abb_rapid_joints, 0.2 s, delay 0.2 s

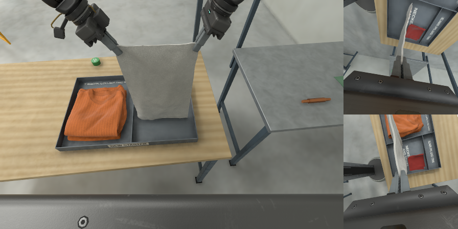R joints 118 18 -122 85 -42 38 -104, 594 -81 473, -3 42 -91, 100 7 0, 3. L joints 106 37 -97 93 -65 26 68, 577 170 473, 4 -49 -87, 100 7 0, 3. Torso joints 938. Base. Head 0 58. Camera 119 0 819, 53 0 -85, 0 -100 0
T_ROB_R: MoveAbsJ [117.9,18.1,-122.4,85.0,-42.1,37.9,-104.4], vmax, fine, tool0;
T_ROB_R: g_MoveTo 2.7;
T_ROB_L: MoveAbsJ [105.6,37.2,-96.5,92.8,-64.9,25.8,67.9], vmax, fine, tool0;
T_ROB_L: g_MoveTo 2.8;
Set_torso [937.6];
Set_base [0.0,0.0,0.0];
Set_head [-0.1,58.0];

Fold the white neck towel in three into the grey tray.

T_ROB_R: MoveAbsJ [118.2,20.3,-122.5,91.7,-40.3,33.9,-101.5], vmax, fine, tool0;
T_ROB_R: g_MoveTo 0.0;
T_ROB_L: MoveAbsJ [104.2,39.6,-95.3,98.9,-64.1,23.3,71.3], vmax, fine, tool0;
T_ROB_L: g_MoveTo 0.0;
Set_torso [938.8];
